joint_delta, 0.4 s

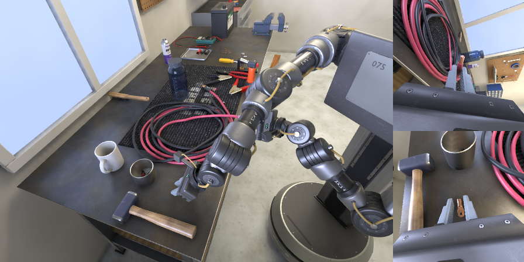R joints 91 -12 -122 30 -72 -13 -2, 761 -153 29, 48 -45 -75, -67 -74 0, 24. L joints 29 -9 -57 108 -13 -49 -91, 445 -255 117, 48 -86 -19, -35 -39 85, 10. Torso joints 721. Camera 802 238 646, -24 -68 -69, -91 41 -9

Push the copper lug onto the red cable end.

R484495494482512499494497 L500501500502499500500490
